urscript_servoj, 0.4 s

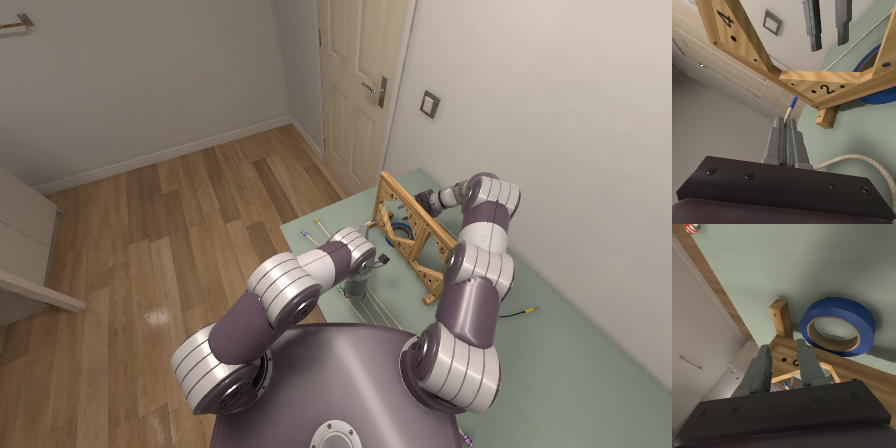R joints 24 75 -5 67 -128 -60 -6, 592 -263 102, 24 64 -73, -72 -39 -57, 36. L joints -48 66 35 77 37 -89 110, 508 -102 107, 98 -19 0, -7 -36 -93, 4. Torso joints 754. Base. Head 0 54. Camera 17 -2 821, 59 0 -81, 0 -100 0
servoj([0.4247, 1.3054, -0.0882, 1.1757, -2.2332, -1.0442, -0.0988]) # right
rq_move(157) # right
servoj([-0.8295, 1.1491, 0.6128, 1.3521, 0.6409, -1.5499, 1.9282]) # left
rq_move(245) # left
set_torso([0.754])
set_base([0.000, 0.000, 0.0000])
set_head([-0.0008, 0.9427])

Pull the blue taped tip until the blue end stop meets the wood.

servoj([0.3871, 1.3314, -0.0852, 1.1807, -2.1976, -0.9956, -0.1243]) # right
servoj([-0.8387, 1.2807, 0.5133, 1.3009, 0.6122, -1.5165, 1.9183]) # left
rq_move(255) # left
set_torso([0.756])
set_base([0.000, 0.000, 0.0004])
